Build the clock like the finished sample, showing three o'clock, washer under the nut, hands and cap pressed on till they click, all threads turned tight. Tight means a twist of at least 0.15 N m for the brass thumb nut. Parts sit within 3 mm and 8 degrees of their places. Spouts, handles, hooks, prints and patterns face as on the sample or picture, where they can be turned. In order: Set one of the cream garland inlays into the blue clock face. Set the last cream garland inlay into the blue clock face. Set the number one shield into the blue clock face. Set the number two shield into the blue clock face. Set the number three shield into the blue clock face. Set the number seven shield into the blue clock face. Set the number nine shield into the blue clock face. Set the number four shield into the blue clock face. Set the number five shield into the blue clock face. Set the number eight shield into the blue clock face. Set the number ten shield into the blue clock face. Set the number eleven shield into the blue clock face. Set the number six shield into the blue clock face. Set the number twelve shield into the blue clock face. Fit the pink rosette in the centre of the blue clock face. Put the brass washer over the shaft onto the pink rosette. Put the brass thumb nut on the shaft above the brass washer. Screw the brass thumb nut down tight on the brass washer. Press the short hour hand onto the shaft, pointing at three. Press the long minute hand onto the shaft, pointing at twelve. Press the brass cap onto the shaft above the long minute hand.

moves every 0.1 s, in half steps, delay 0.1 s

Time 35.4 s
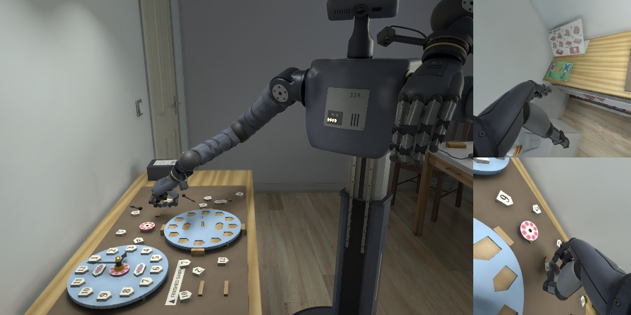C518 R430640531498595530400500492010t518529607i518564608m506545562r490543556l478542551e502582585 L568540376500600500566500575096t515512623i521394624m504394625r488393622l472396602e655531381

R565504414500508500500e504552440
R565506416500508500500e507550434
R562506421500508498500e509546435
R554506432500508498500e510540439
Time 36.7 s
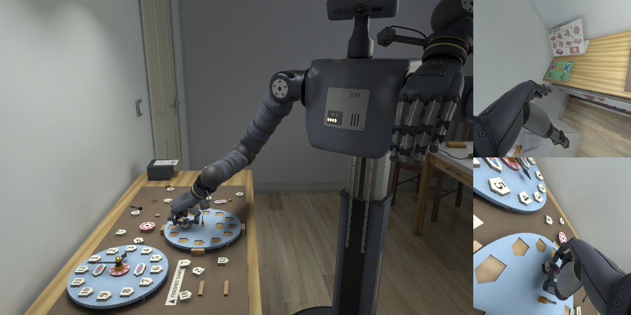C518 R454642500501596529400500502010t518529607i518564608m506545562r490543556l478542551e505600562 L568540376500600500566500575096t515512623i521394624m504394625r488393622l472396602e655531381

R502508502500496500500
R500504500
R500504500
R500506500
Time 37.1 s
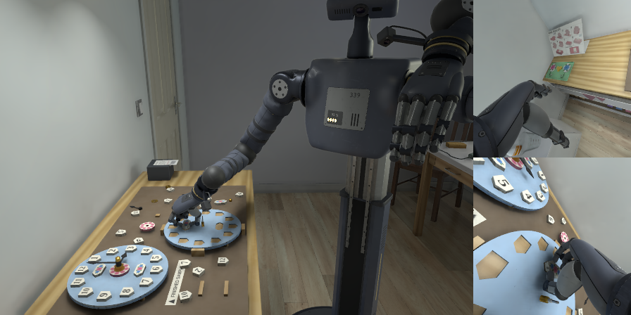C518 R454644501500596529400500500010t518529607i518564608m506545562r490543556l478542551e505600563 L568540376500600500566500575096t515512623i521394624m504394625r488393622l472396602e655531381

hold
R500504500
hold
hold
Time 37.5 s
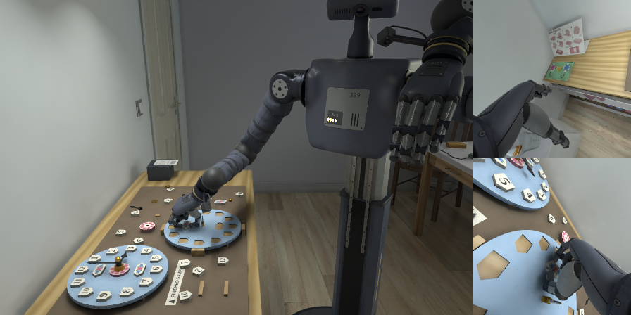C518 R454645501500596529400500500010t518529607i518564608m506545562r490543556l478542551e506600563 L568540376500600500566500575096t515512623i521394624m504394625r488393622l472396602e655531381

hold
R500500500t500502499i501496498
R500502500t499500500i500499500
Rt500498500i500502500
Rt500497500i500503500
Rt500495501i500504500
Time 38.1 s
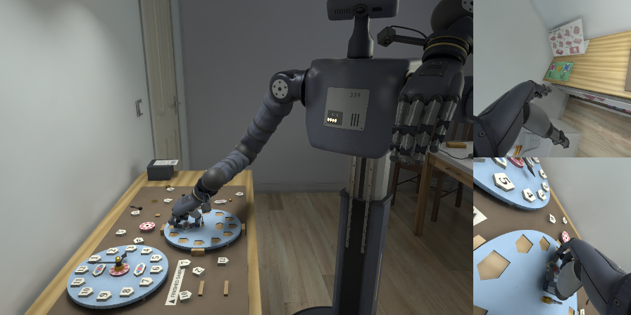C518 R454645501500596529400500500011t517528607i518564608m506545562r490543556l478542551e506600563 L569540376500600500566500575096t515512623i521394624m504394625r488393622l472396602e655531381

Rt500497500
Ri499503500
hold
R500494500i499502500
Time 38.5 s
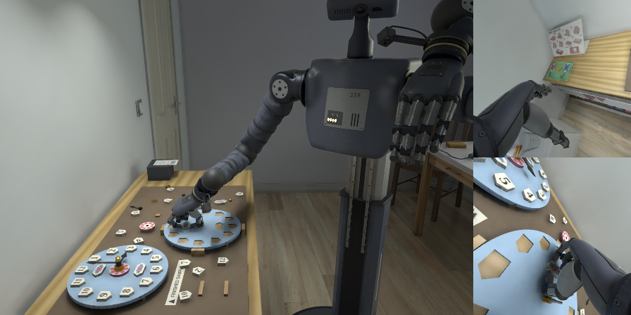C518 R454645501500596529400500500017t518524607i517568608m506545562r490543556l478542551e506600563 L568540376500600500566500575096t515512623i521394624m504394625r488393622l472396602e655531381

R500488500
R500476500m500499504r500499502l500499501
R500464502t499501500m500498507r500498506l500499503
R501456504500502500500i500499500m500498508r500498504l501497504
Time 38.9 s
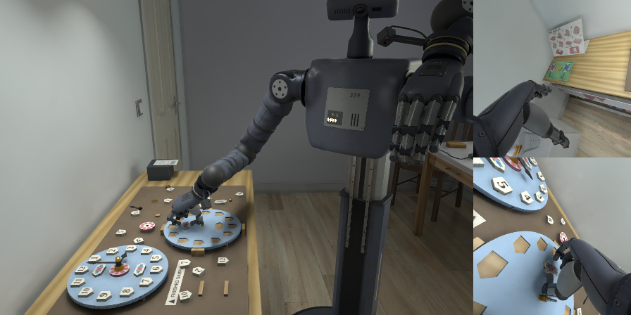C518 R454643501500596529400500500018t518524607i517570608m506544563r490543556l478541551e505600563 L568540376500600500566500575096t515512623i521394624m504394625r488393622l472396602e655531381

R503456509498504500500m500500506r500497504l501499505
R510462522494514499500m500501505r500498504
R519472542488528500500l500500503e518498527
R528484562483540503500l500499502
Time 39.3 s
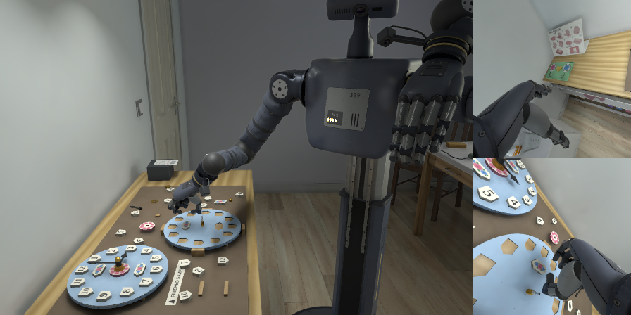C518 R456633504502597525400500508016t517525607i517569608m506543573r490539563l479540557e505599565 L568541376500600500566500575096t515512623i521394624m504394625r488393622l472396602e655531381

R536492577479550505500m500500501r500500502l500500502
R542498586477556506500
R544500589478560508500
R544500589480560513500r500501501e597502539
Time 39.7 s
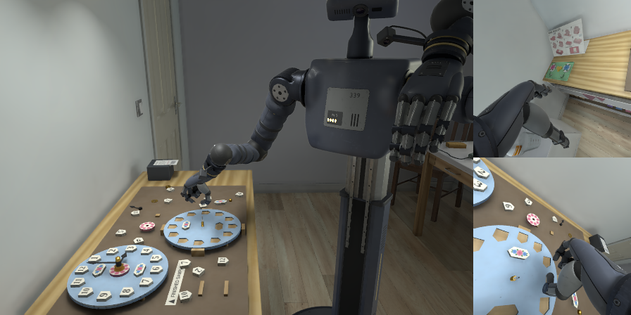C518 R464631520504600508410501544016t517525607i517569608m506543574r490539565l478539559e518600575 L568540376500600500566500575096t515512623i521394624m504394625r488393622l472396602e655531381

R544502589481558515500e603496536
R544506587483558517500e609494527
R544512585485558518500e611492515
R543524580489556518500e611488505
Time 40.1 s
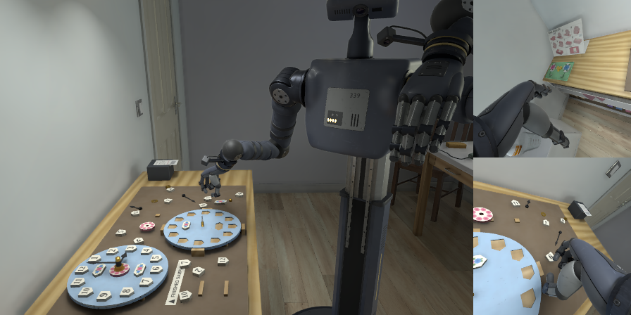C518 R473632538493600493438501578016t517525607i517569608m506543574r490540566l478539559e541599582 L568540376500600500566500575096t515512623i521394624m504394625r488393622l472396602e655531381

R542538576491554519500e604484497
R537548567493548519500e576476509
R531548556495540515500e543472522
R522538540496528511500e521478520
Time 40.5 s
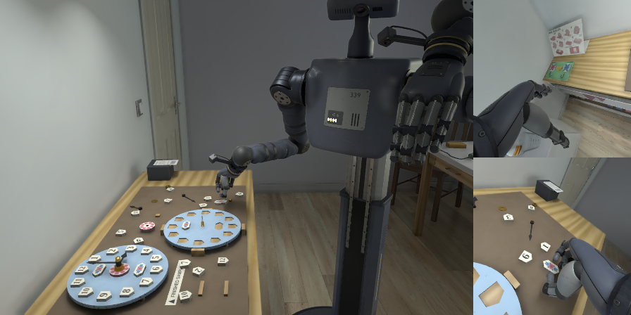C518 R481640554476597493471500596016t517525607i517569608m506543574r490540566l478539559e562595583 L569541376500600500566500575096t515512623i521394624m504394625r487393622l472396602e655530381

R512522524499516508500e510488512
R506510511500508502500e503496505
hold
hold
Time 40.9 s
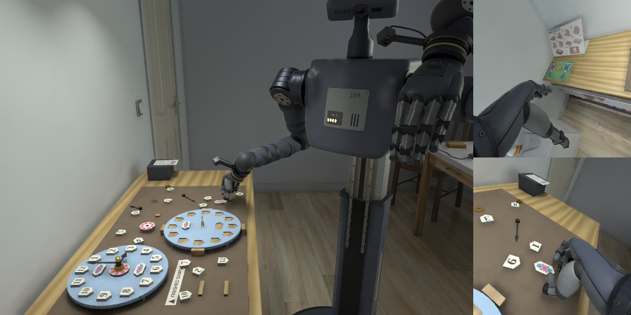C518 R484645559471596494482500598016t517525607i517569608m506543574r490540566l478539559e565592586 L568540376500600500566500575096t515512623i521394624m504394625r488393622l472396602e655531381

hold
hold
R498504500
R498508500
R500514498
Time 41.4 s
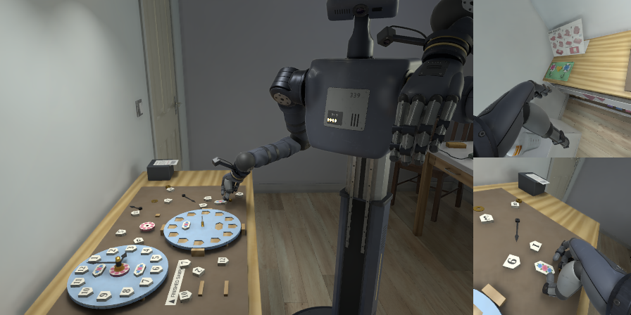C518 R483645559471596494482500598016t517525607i517569608m506543574r490540566l478539559e565592586 L568540376500600500566500575096t515512623i521394624m504394625r488393622l472396602e655531381

R500520498
R500524498
R500522500t501504500i501496500
R500516500t501505500i501495500
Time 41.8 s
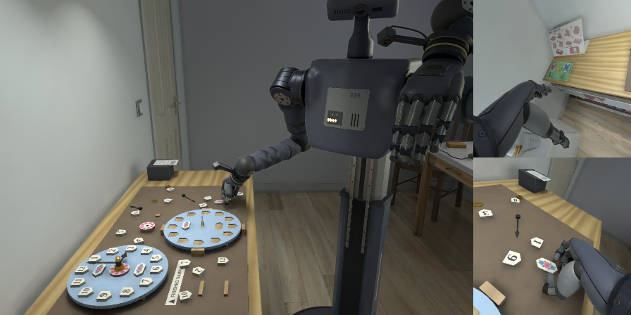C518 R483650558471596494482500598016t517525607i517569608m506543574r490540566l478539559e565593585 L568540376500600500566500575096t515512623i521394624m504394625r488393622l472396602e655531381

R500508500i501495500
hold
Rt500499499i500498499
R500502500t500502498i500496498m500500498r500500498l501500498
Rt500504497i501494497m500500497r500500497
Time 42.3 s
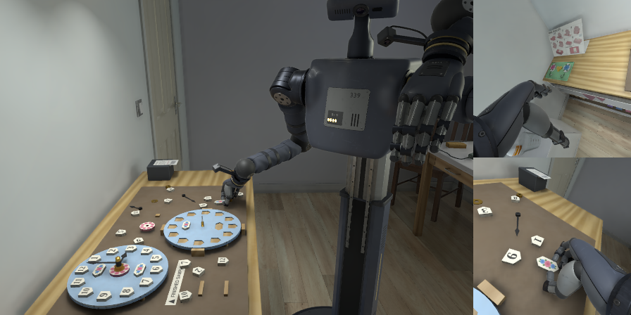C518 R483651558471596494482500598011t518529607i518565608m506543574r490540566l478539559e565594584 L569540376500600500566500575096t515512623i521394624m504394625r488393622l472396602e655531381

Ri501495498m500500497l501500497
Rt500506498i501494498m500500497r500500497
Rm500500497r500500497l500500498
Rm500500497r500500497l500500498
